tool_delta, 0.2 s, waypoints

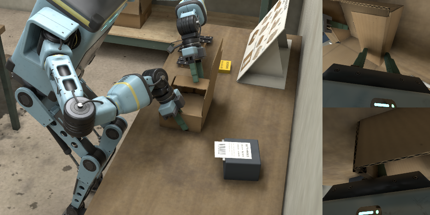R 85 1096 1362, 51 85 -15, 28 0 96, 9. L 143 1037 1568, 20 80 -57, 42 46 78, 49. Base. Camera 1119, 0 60 80, 100 0 0

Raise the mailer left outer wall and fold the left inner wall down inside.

R504500508500495500497 L504502512471491503492 B500500500
